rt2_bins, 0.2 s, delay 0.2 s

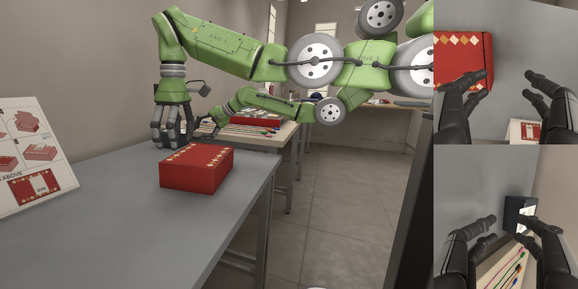R 673 -277 88, 78 -8 -62, 63 1 78, 29, tips 18 -23 147, 18 23 147, -18 23 147, -18 -23 147. L 589 170 157, 0 0 -100, 4 100 0, 60, tips 19 38 146, 18 -38 146, -18 -38 147, -18 38 146. Base. Camera 344 706 300, 24 -94 -25, -97 -25 2

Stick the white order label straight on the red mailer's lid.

0 129 127 128 128 128 128 196 128 128 128 128 128 128 128 128 128 128 128 128 128 128 128 128 128 128 133 128 128 128 128 128 128 128 128 128 128 128 128 128 128 128
